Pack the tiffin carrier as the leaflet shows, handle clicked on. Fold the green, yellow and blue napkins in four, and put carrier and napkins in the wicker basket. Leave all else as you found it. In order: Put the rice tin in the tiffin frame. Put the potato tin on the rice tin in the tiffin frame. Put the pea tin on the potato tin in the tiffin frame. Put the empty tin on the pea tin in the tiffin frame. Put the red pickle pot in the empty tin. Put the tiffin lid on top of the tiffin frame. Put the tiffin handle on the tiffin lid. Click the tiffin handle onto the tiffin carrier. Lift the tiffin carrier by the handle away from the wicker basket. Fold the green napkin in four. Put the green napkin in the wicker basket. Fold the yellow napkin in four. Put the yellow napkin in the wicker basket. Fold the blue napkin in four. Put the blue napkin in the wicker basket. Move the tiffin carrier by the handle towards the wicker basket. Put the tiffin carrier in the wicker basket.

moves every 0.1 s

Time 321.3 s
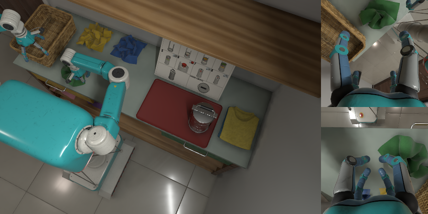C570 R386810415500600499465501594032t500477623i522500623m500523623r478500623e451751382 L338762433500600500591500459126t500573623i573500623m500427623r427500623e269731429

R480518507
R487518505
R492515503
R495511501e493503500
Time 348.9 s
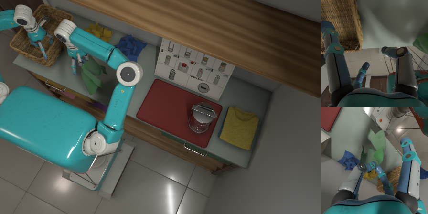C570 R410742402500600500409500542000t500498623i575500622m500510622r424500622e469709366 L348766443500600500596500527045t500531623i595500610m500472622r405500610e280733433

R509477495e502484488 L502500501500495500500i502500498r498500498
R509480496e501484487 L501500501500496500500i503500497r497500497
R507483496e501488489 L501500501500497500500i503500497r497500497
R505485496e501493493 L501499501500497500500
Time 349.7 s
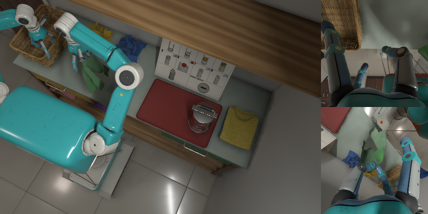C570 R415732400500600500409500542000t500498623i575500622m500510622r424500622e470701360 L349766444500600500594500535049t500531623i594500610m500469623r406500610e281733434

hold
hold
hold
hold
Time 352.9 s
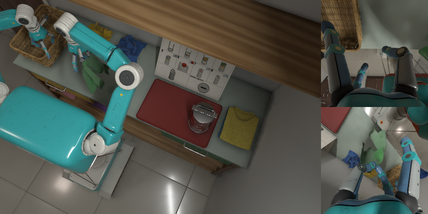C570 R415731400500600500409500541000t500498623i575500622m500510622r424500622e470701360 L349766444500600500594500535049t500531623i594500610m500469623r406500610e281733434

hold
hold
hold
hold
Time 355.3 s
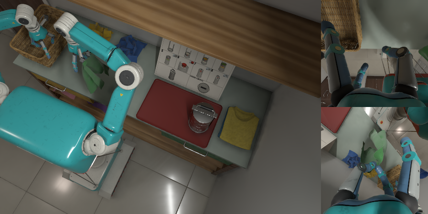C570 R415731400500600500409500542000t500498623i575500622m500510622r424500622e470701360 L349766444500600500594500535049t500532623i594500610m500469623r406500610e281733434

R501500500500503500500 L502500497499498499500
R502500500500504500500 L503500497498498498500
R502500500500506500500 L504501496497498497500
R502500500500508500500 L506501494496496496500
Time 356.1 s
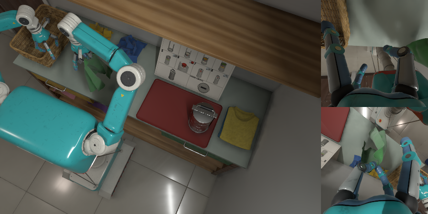C570 R417733401500600499421500562000t500498623i575500622m500510622r424500622e472701359 L355769439512598488589494546056t500534623i594500610m500465623r406500610e280735434

R504501501500512500500 L510503491494494494500
R505502501500512500500 L509503491493494493500
R505502501501512500500e503496495 L509504491493494493500
R504502501501512500500 L509504492494494494500
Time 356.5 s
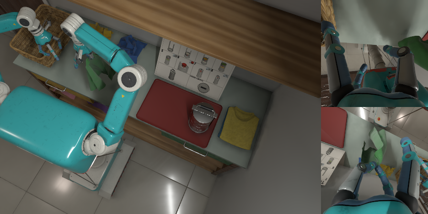C570 R419735402500600500434500575000t500498623i575500622m500510622r424500622e473700357 L360771435523595480584491554056t500534623i594500610m500465623r406500610e279738434

R504501500500512500500 L510503491494494494500
R504502501500512500500 L510503492493494493500
R504502501500512500500 L509503492493494493500
R504501501500512500500 L509503491494494494500e495504498
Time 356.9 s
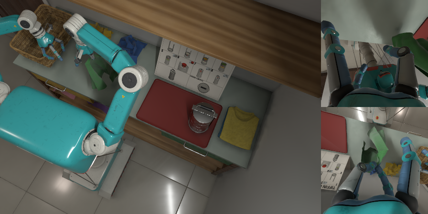C570 R421736403500600500449500586000t500498623i575500622m500510622r424500622e474700356 L364773432534590473577489562056t500534623i594500610m500465623r406500610e277741434

R505501500500512500500 L509503491494495494500e495504498
R505502500500513500500 L510503491493495494500e496506499
R504502501500512500500 L510503491493494493500e494507498
R504502501500512500500 L510504491494494493500
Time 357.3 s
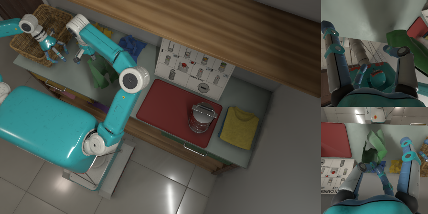C570 R423738403500600500465500594000t500497623i575500622m500510622r424500622e475700355 L369774428545583468571489570056t500534623i594500610m500465623r406500610e275743433

R504502501500512500500 L509504491494494494500
R505502501500512500500 L509503491493494494500
R505501501501512500500 L509503492493494493500
R504501501501512500500 L510504492494494493500
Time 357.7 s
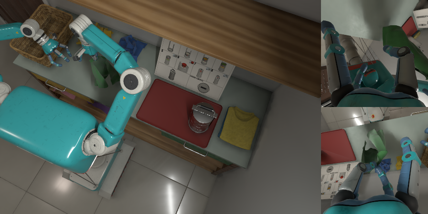C570 R426739404500600500483500599000t500497623i575500622m500510622r424500622e476700354 L373776424555575464563490577056t500534623i594500610m500465623r406500610e273746432

R504502501500512500500 L510504491494494494500
R504502501500513500500e500497497 L510503491493494494500
R505502501500513500500e501497496 L509503491493494494500
R505502501500512500500e501498497 L509504491494494493500
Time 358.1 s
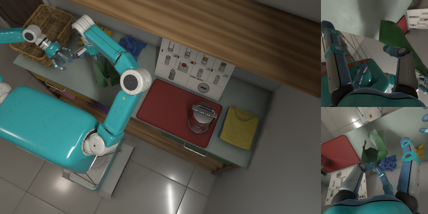C570 R428740405500600500502500600000t500497623i575500622m500510622r424500622e477699353 L378778421565566462555493583056t500534623i594500610m500465623r406500610e272750432

R504502501500511500500 L509504491494494493500
R504501501500511500500m500465470 L509503492494495494500
R503501500500511500500 L508503492494495495500
R503501500500509500500 L508502493495495495500
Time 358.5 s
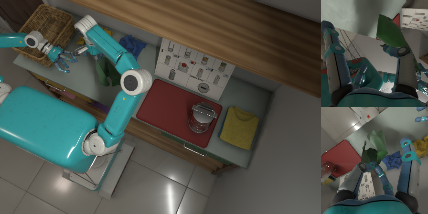C570 R429742405500600499519501598000t500497623i575500622m500510622r424500622e477698352 L382780418574556462548496588056t500534623i594500610m500465623r406500610e271753431

R503501500500508500500 L506502493496496496500
R503500500500507500500 L505502494496497496500
R502500500500506500500 L505501495496497496500
R501500500501505500500 L504501496497497497500
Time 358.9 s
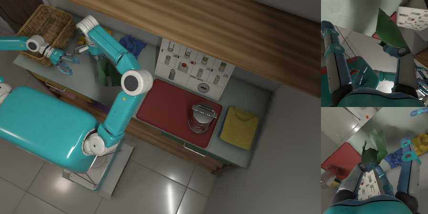C570 R431742406500600499528501596000t500497623i575500622m500510622r424500622e478698352 L385781415578550463543499590056t500534623i594500610m500465623r406500610e271756431

R501500500501505500500 L503500496498498498500
R501500499500504500500 L503500497
R501499499 L502500498499499499500
R500499500500501500500
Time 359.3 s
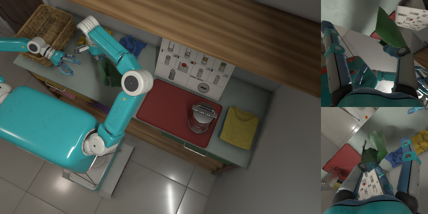C570 R431743406500600500533500594000t500497623i575500622m500510622r424500622e478698351 L386781415580547463542500591056t500534623i594500610m500465623r406500610e271757431

hold
R500499499
hold
hold
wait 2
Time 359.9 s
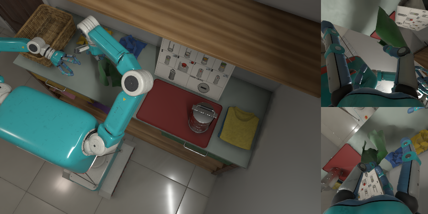C570 R431743406500600500533500594000t500497623i575500622m500510622r424500622e478698351 L386781415580547463542500591056t500534623i594500610m500465623r406500610e271757431

hold
hold
hold
hold
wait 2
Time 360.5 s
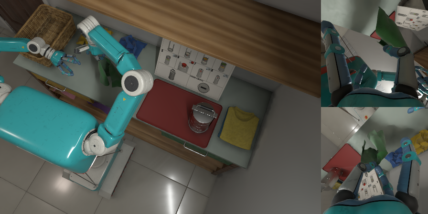C570 R431743406500600500533500594000t500497623i575500622m500510622r424500622e478698351 L386781415580547463542500591056t500534623i594500610m500465623r406500610e271757431

L504500497500498500500t500496500i502500498m500504500r498500498
L508501494500497500500t500488500m500511500
L513502491500495500500t500489500m500511500
L516503489500494500500t500495499i502500498m500506499r498500498
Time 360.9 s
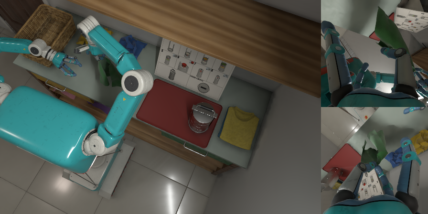C570 R431743406500600500533500594000t500497623i575500622m500510622r424500622e478698351 L389783413581548467537500593040t500526623i594500611m500472623r406500611e273756433

L517503488500493500500t500483493i500500499m500524490r500500499
L517503488501493500500t500497499i502500498m500503499r498500498
L517503488501493500500t500487494i501500499m500518492r499500499
L517503488500493500500t500507504i504500496m500492505r496500496
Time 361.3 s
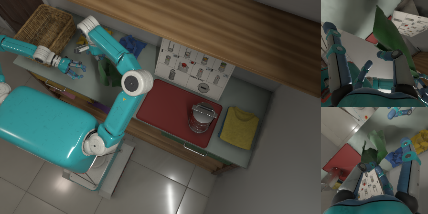C570 R431743406500600500533500594000t500497623i575500622m500510622r424500622e478698351 L397785408584548476528500596018t500516620i592500612m500484619r408500612e281753437

L518503488500493499500t500506503m500493504e523523508
L518503490500493499500e523526507
L518504491500494500500e524525506
L519504491500495500500e526523505
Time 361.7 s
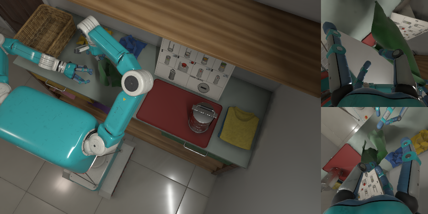C570 R431743406500600500533500594000t500497623i575500622m500510622r424500622e478699351 L405787403587547483519500598030t500522623i592500612m500478623r408500612e292763440

L519504492e526520503
L518505492e523517502
L517505494e521513501
L516505495e519511501
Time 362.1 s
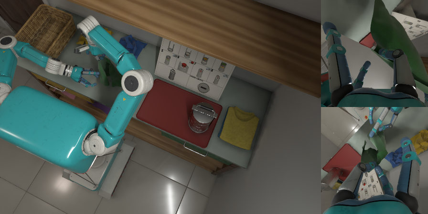C570 R431743406500600500533500594000t500497623i575500622m500510622r424500622e478698351 L413789400587547485517500599031t500522623i592500612m500478623r408500612e302770441

L513504495e516509500
L511503495e514507500
R499498499 L510502496
L508502497
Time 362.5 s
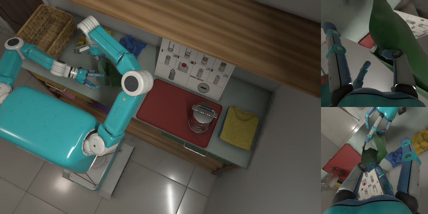C570 R431743406500600500533500594000t500497623i575500622m500510622r424500622e478699351 L418791399587547485517500599031t500522623i592500612m500478623r408500612e309774441

L506501498
L504501498
hold
hold
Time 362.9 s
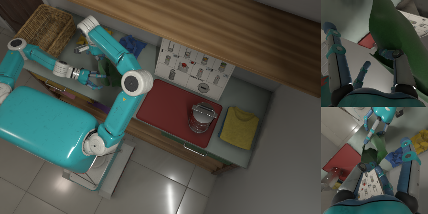C570 R431743406500600500533500594000t500497623i575500622m500510622r424500622e478699351 L420792398587547486516500599031t500522623i592500612m500478623r408500612e311775440

hold
hold
hold
hold
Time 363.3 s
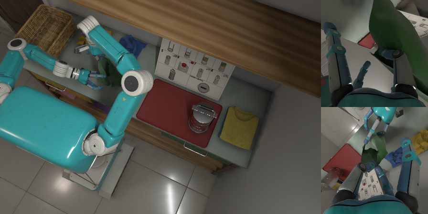C570 R431743406500600500533500594000t500497623i575500622m500510622r424500622e478699351 L420792398587547486516500599031t500522623i592500612m500478623r408500612e311775440

hold
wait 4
L501499499t500495500m500505500
L502499499
Lt500495500m500505500
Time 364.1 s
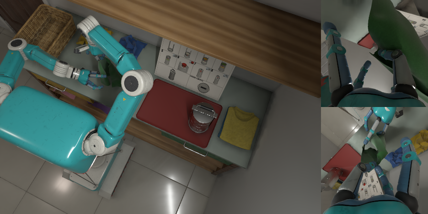C570 R431743406500600500533500594000t500497623i575500622m500510622r424500622e478699351 L421792398587547486516500599025t500519623i592500612m500480623r408500612e311775440

Lt500495500m500505500
L500498499t500495500m500505500
Lt500495500m500505500
Lt500495500m500505500
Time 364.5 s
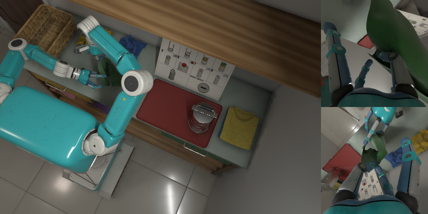C570 R431743406500600500533500594000t500497623i575500622m500510622r424500622e478699351 L421792398587547486516500599014t500513623i592500612m500485623r408500612e312775440

Lt500495500m500505500
Lt500495500m500505500
Lt500495500m500506500
Lt500495500m500506500
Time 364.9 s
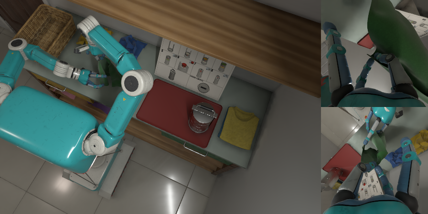C570 R431743406500600500533500594000t500497623i575500622m500510622r424500622e478699351 L421792398587547486516500599003t500508623i592500612m500491624r408500612e312775440

Lt500495500m500506500
Lt500495500m500507502
Lt500493499m500509500
Lt500492496m500515495
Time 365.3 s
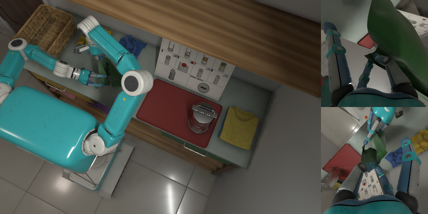C570 R431743406500600500533500594000t500497623i575500622m500510622r424500622e478699351 L421792398587547486516500599000t500505625i592500612m500493628r408500612e312775440

Lt500482488i502500499m500531481r498500499
Lt500473478i499500501m500544465r501500501
Lt500470475i496500503m500547458r504500503
Li494500504m500545459r506500504
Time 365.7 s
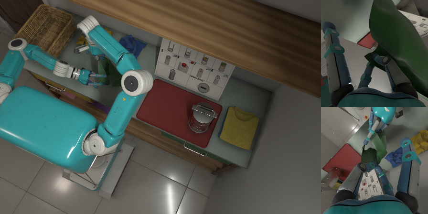C570 R431743406500600500533500594000t500497623i575500622m500510622r424500622e478699351 L421792398587547485516500599000t500503624i592500612m500496627r408500612e311775440

Li494500504r506500504
Li494500504r506500504
Li494500504r506500504
Li494500503r506500503
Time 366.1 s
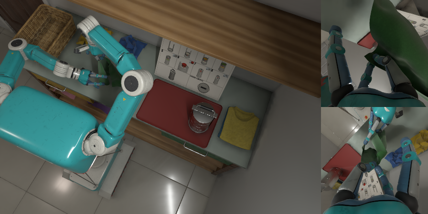C570 R431743406500600500533500594000t500497623i575500622m500510622r424500622e478699351 L421792398587547486516500599000t500503624i585500617m500496627r415500617e312775440

Li495500503r505500503
R499499498500499500500 L497497500500501501500i496500502r504500502
R499499496 L495495500501501503500i495500502r505500502
R499500494500498500500 L492493501502501505500i497500502r503500502
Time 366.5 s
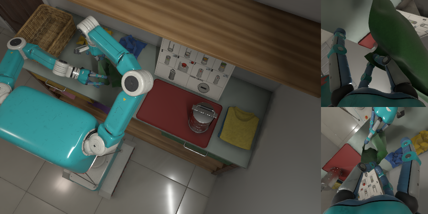C570 R431743406500600500532500595000t500497623i575500622m500510622r424500622e478699351 L420791398586549485517500599000t500503624i579500620m500496627r421500620e311773441

R498500493500497500500 L490491501502502506500i497500501r503500501
R498501491500496500500 L487489501502503508500i498500501r502500501e495469505
R497501489500496500500 L484488502502503509500i499500500r501500500e493464504
R497501489500495500500 L483487502502503510500i499500500r501500500
